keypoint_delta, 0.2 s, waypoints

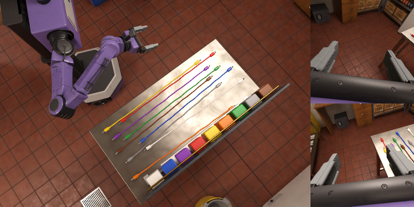R -32 1010 535, 79 42 44, 49 0 -87, 94. L -181 1011 1121, 91 42 -1, -1 0 -100, 94. Base. Camera 1345, -1 98 21, 100 1 0

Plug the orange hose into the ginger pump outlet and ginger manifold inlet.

R502501499499500501499500501 L501501500500499499502499499 B526499458
